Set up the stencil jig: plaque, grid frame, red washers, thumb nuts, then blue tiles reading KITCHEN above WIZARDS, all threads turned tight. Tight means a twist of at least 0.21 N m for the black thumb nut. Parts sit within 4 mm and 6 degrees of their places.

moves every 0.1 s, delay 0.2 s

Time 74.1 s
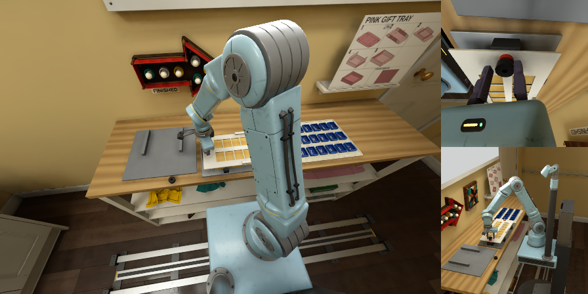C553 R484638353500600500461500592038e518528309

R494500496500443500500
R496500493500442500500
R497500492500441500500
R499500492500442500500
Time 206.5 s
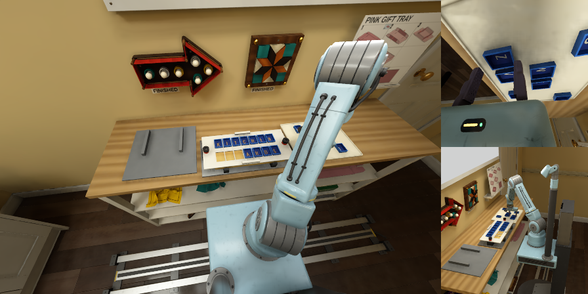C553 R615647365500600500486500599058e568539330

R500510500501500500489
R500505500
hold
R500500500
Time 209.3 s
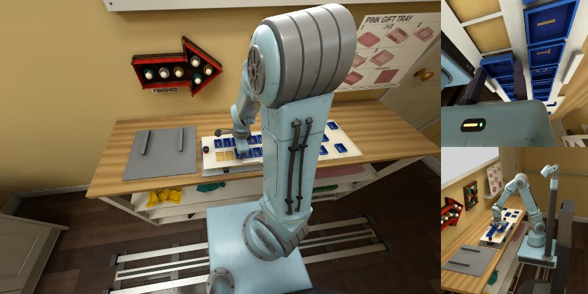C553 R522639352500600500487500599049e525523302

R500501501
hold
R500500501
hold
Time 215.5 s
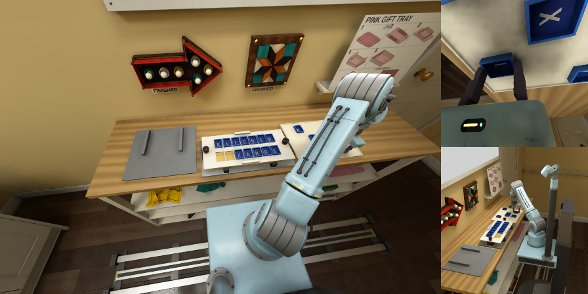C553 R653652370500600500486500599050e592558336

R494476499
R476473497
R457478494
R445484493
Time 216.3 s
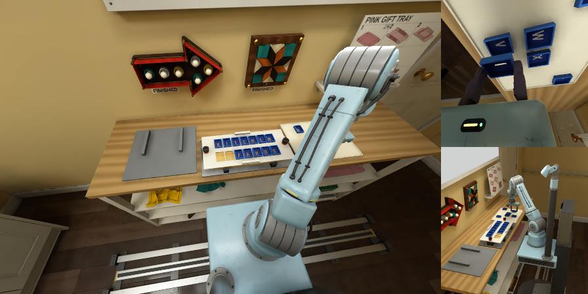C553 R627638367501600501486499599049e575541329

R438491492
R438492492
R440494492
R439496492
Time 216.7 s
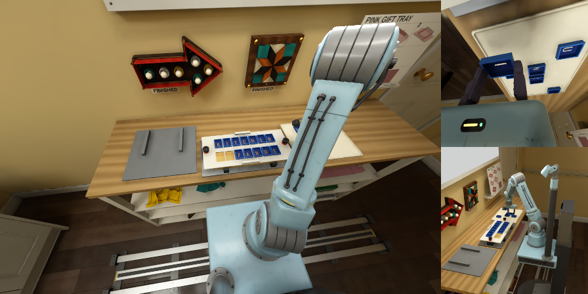C553 R601634363501600501486499599049e558531321

R439498492
R439499493
R437499492
R438499492
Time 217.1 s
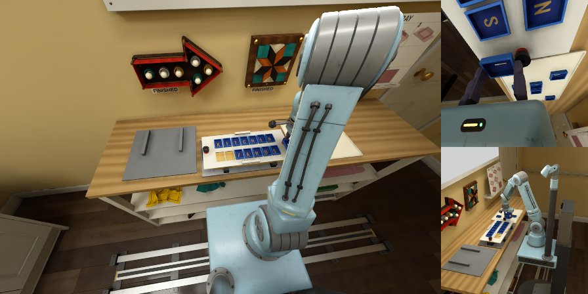C553 R571632359501600500486500599049e543524308

R438500492
R438500492
R440500493
R440500493
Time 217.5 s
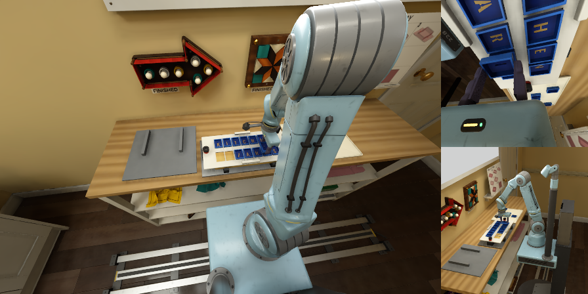C553 R547632356501600500486500599049e536522302

R440501492
R446503493
R455507494e477504500
R472514497e480506506
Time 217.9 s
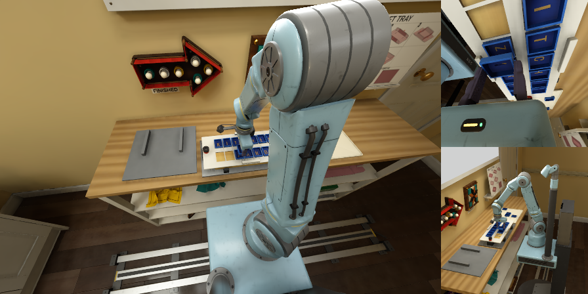C553 R519633352501600500486500599049e527521297

R488517499
R498512500
R500504500
hold
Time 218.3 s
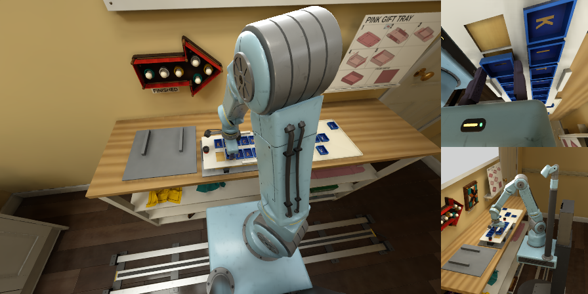C553 R511638351501600500486500599049e521523299

hold
R501501500500501500500
R501502500
R501504500
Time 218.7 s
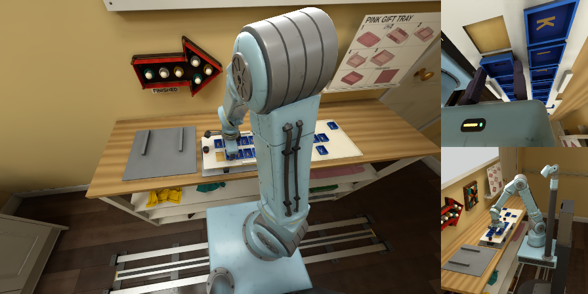C553 R511639351500600500486500599049e520524300

R500505500
R500505500
R500504500
R500502500
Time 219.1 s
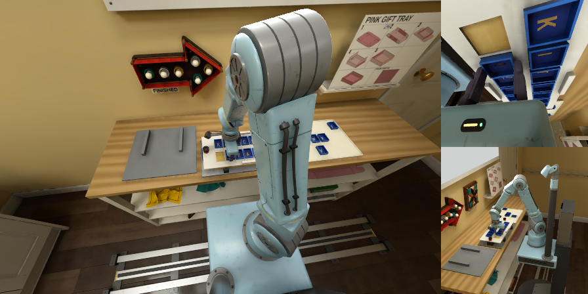C553 R511641351500600500487500599049e519525302

hold
hold
R500500500500500500510
R500500500500500500504
hold
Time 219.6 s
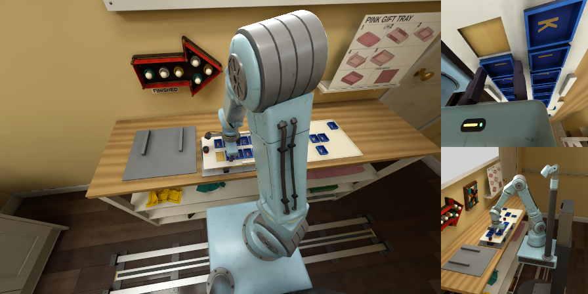C553 R511641351500600500487500599050e519525302

hold
R500494500
R500482501
R511477505500500500504
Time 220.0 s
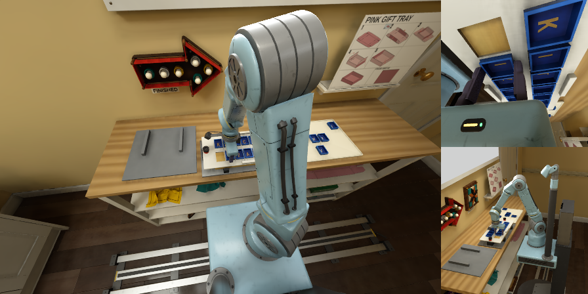C553 R511641351500600500487500599054e519524302

R531481510
R547490514
R556495516
R558499517
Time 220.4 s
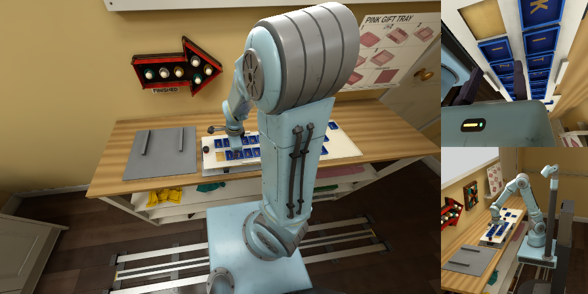C553 R520633354500600500487500599058e527522299

R560500518
R560501518
R559501518
R558500517
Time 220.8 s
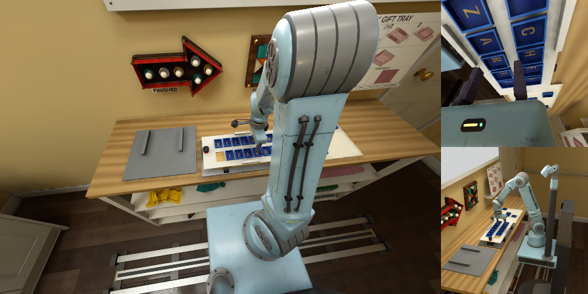C553 R546632362500600500487500599058e534524307

R559500517
R560501517
R561502518
R558504518
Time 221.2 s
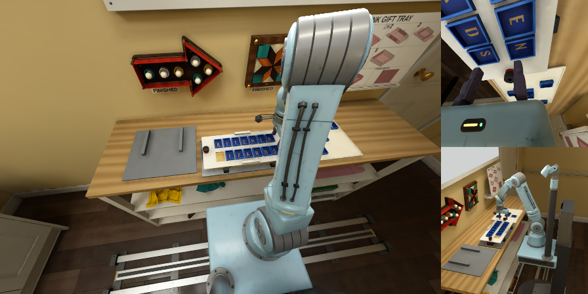C553 R568632368500600500486500599058e540526314

R559507518
R559511517
R559514517
R557516517
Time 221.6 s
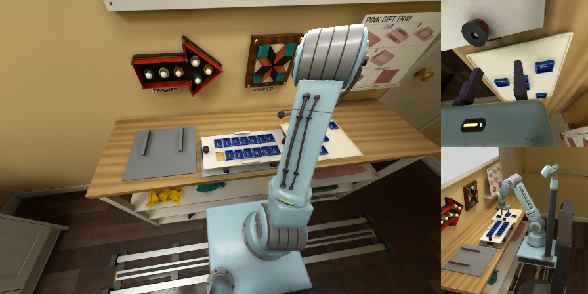C553 R597635377500600500487500599058e556536329

R552516516
R542516512
R524516507
R510512504
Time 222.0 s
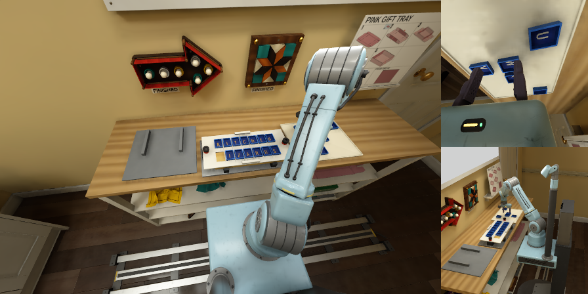C553 R621642384500600500487500599058e571548338

R504507502
hold
hold
hold
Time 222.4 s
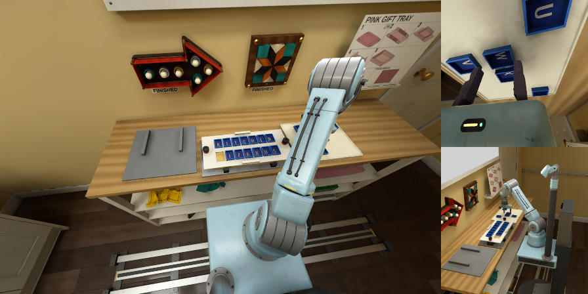C553 R626646385500600500487500599058e573551340

R499506500
R499511500
R499514500
R499512500500500500489
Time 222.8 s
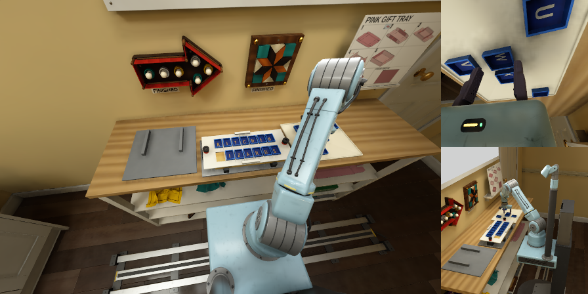C553 R625647385500600500487500599058e573551341

R499507500
hold
hold
R500498500
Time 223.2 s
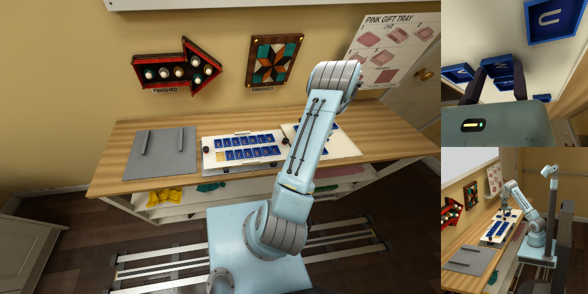C553 R625652385500600500487500599050e574553342

R499487500500499500496
R495475499
R478471494500500500500
R460473488
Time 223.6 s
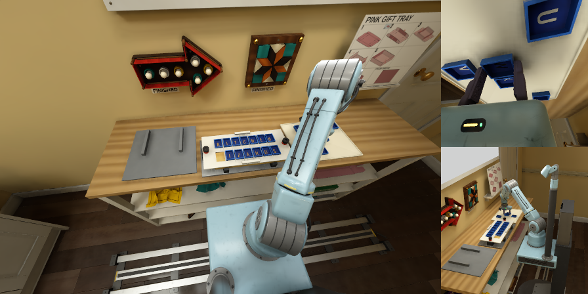C553 R624646385500600500486500599050e573550340

R447476485
R443481484
R442487483
R440489483
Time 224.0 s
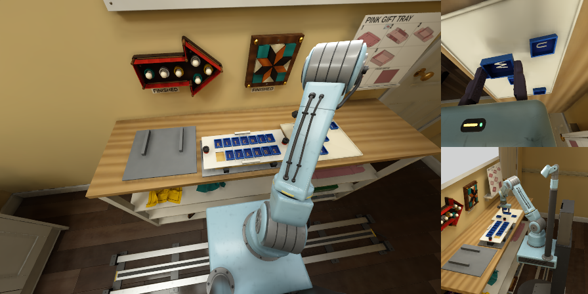C553 R604636379501600501486500599049e558538331

R441492483
R440495483
R440497483
R441499483
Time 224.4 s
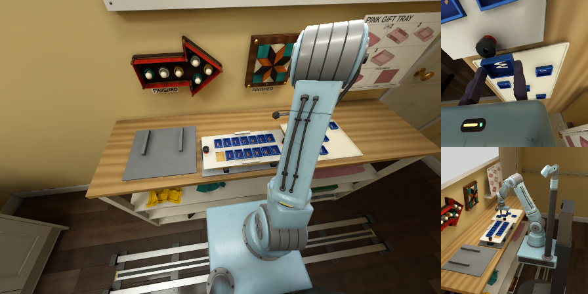C553 R578632372501600500486500599049e544529319

R441500483
R439500483
R440500483
R440500483
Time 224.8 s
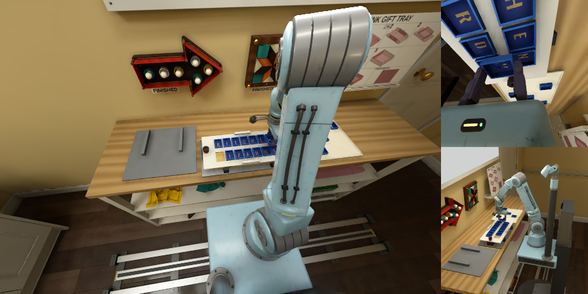C553 R555632365501600500486500599049e537525311

R440500483
R441500484
R440500483
R441501483
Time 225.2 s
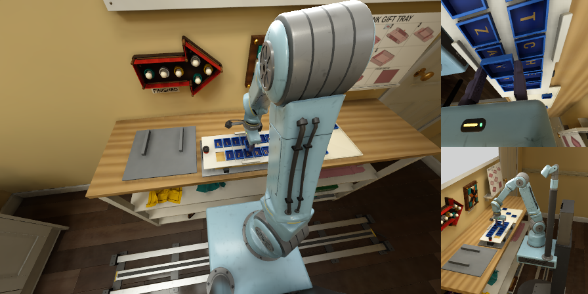C553 R526632357501600500486500599049e527522300

R447503485
R456507488
R473514493
R488518497
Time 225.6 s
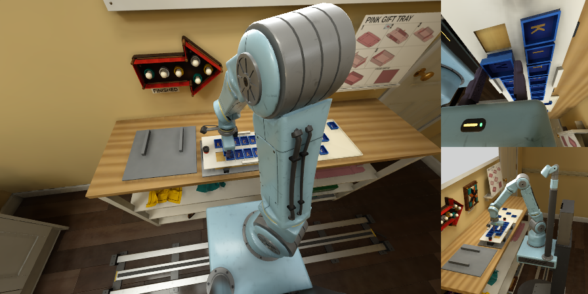C553 R504634350501600500486500599049e520523297

R498512499
hold
hold
R500500501
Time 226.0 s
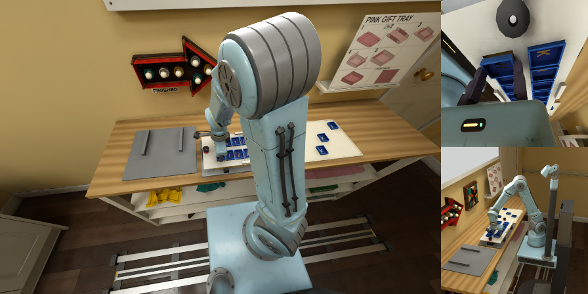C553 R500639349500600500486500599049e516525299

hold
hold
R500501500
R499503500500501499500
R499504500
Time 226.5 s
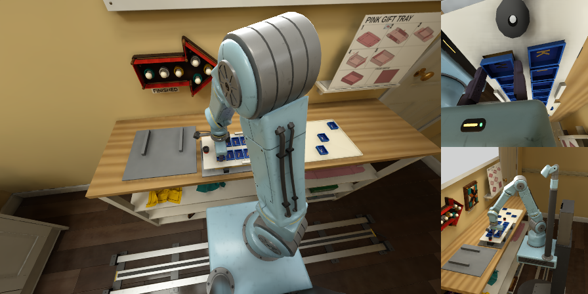C553 R500639349500600500486500599049e516525299

R500504500
R501504500
R500504500
R500503500
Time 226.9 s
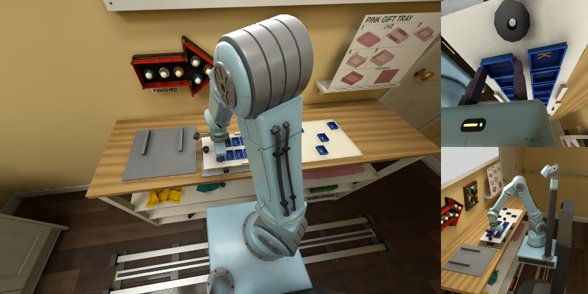C553 R500640349501600500487500599049e514525300

hold
R500500500
hold
R500500500500500500510
R500500500500500500504
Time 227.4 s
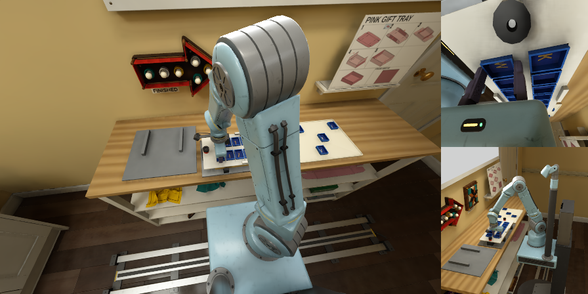C553 R500641349501600500487500599049e514526301

hold
hold
R500498500
R500489501
R500476501500500500519
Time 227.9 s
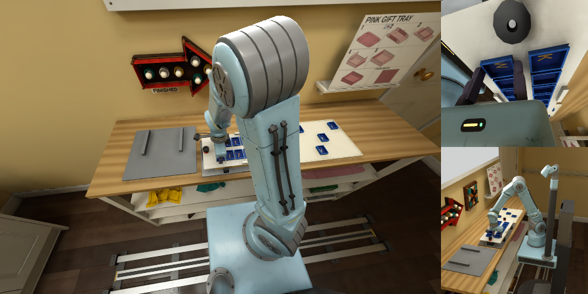C553 R500641349501600500487500599054e514526301

R501462495
R501452489
R502449483
R503453480
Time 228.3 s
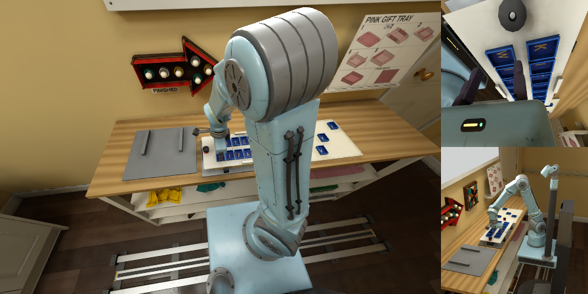C553 R500629348501600500487500599069e523520290

R503463482
R501476488
R500490495
R500497498
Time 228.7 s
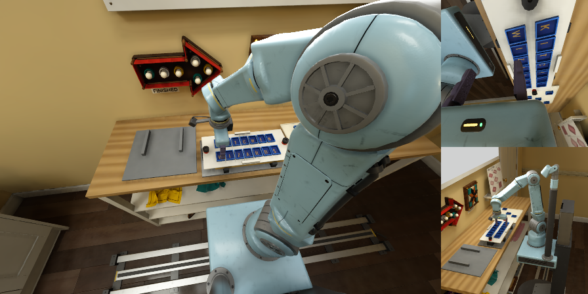C553 R501611341501600500487500599072e535517281

hold
hold
hold
hold
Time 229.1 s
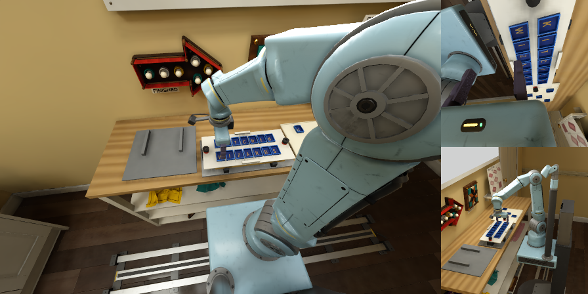C553 R502609339501600500487500599072e538517279

hold
hold
hold
hold
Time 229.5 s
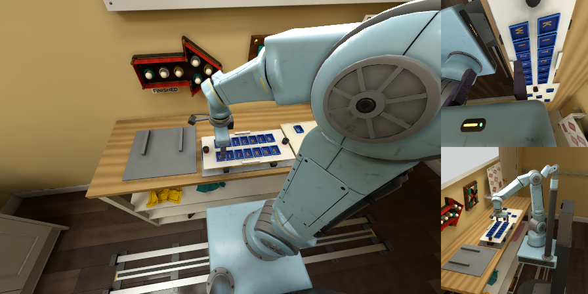C553 R502609340501600500487500599072e537517279

hold
hold
hold
hold
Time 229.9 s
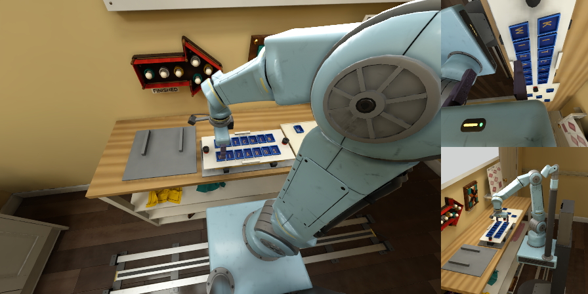C553 R502609340501600500487500599072e538517279

done
